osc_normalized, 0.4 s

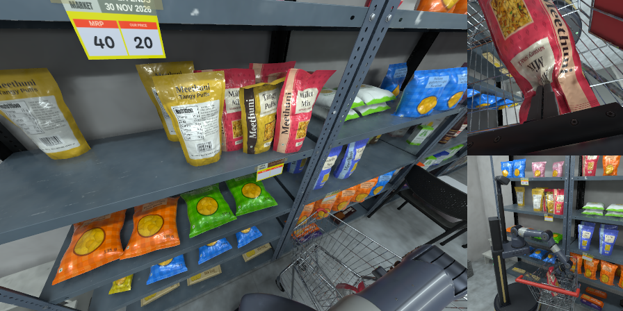R 310 -354 745, -46 58 -68, -79 -61 1, 1. Base. Head 13 38. Camera 25 171 1616, 77 18 -61, 23 -97 0

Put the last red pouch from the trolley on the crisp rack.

[-0.096, 0.123, -0.016, 0.000, 0.000, 0.000, 0.97, 0.000, 0.000, 0.000, 0.000, 0.000]
